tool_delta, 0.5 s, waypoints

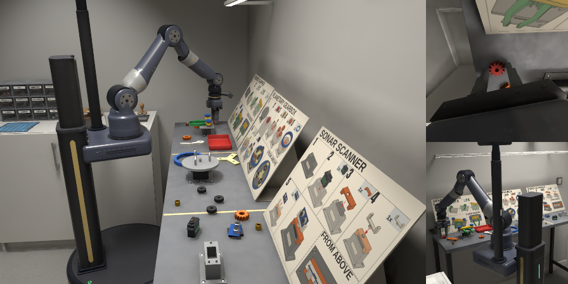R 5 510 1790, 0 100 0, 32 0 -95, 41. Base. Camera 529, 0 33 94, 100 1 0

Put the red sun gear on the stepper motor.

R500500502500500499484
